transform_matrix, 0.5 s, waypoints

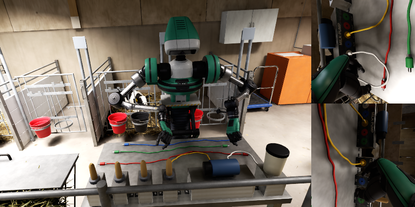R 387 -166 110, 48 -52 -71, 76 65 4, 22, tips 15 21 124, 15 73 125, 7 44 74, -10 40 66, -22 39 59. L 383 287 110, 18 52 -83, -69 67 27, 21, tips 15 -21 125, 15 -72 125, 7 -43 74, -9 -41 66, -22 -39 60. Base. Camera 1268 -178 771, -91 -1 -41, 2 100 -5
right matrix: -0.440 0.759 0.480 0.387 0.553 0.650 -0.521 -0.166 -0.708 0.036 -0.706 0.110; gripper: 0.022; thumb: 0.015 0.021 0.124; index: 0.015 0.073 0.125; middle: 0.007 0.044 0.074; ring: -0.010 0.040 0.066; little: -0.022 0.039 0.059
left matrix: -0.700 -0.692 0.176 0.383 -0.529 0.668 0.523 0.287 -0.480 0.273 -0.834 0.110; gripper: 0.021; thumb: 0.015 -0.021 0.125; index: 0.015 -0.072 0.125; middle: 0.007 -0.043 0.074; ring: -0.009 -0.041 0.066; little: -0.022 -0.039 0.060
base: 0.000 0.000 0.000

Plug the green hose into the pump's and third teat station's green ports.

right matrix: -0.172 0.971 0.169 0.328 0.713 0.240 -0.658 -0.366 -0.680 0.007 -0.733 0.110; index: 0.015 0.073 0.126; middle: 0.007 0.043 0.074; little: -0.022 0.039 0.060
left matrix: -0.312 -0.949 0.052 0.312 -0.701 0.267 0.661 0.253 -0.641 0.170 -0.748 0.099; ring: -0.009 -0.041 0.065
